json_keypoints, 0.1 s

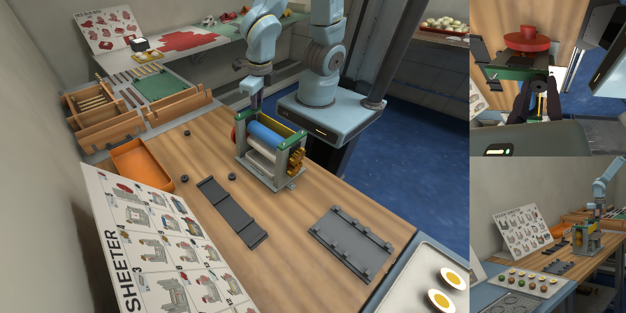R 408 20 199, 1 0 -100, -95 -32 -1, 24. Base. Camera 816 449 539, -41 -58 -70, -78 62 -6
{"arm": {"points": [406.6, 19.6, 318.7, 428.6, 26.9, 198.9, 386.6, 12.8, 198.5]}, "base": [0.0, 0.0, 0.000]}

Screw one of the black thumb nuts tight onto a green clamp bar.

{"arm": {"points": [406.6, 19.6, 318.6, 417.1, 22.7, 198.7, 398.0, 16.9, 198.5]}, "base": [0.0, 0.2, 0.000]}
